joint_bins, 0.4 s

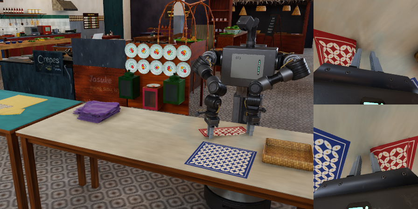R joints 93 0 -125 57 -64 22 26, 619 -113 23, -5 -4 -100, -83 -56 6, 26. L joints 95 11 -119 99 -60 4 122, 478 93 23, -5 -3 -100, 82 57 -6, 26. Torso joints 715. Base. Camera 2173 256 689, -87 -40 -29, -42 91 0

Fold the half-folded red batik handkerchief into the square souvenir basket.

138 141 141 153 124 116 146 60 141 126 128 134 125 133 126 60 127 128 128 128
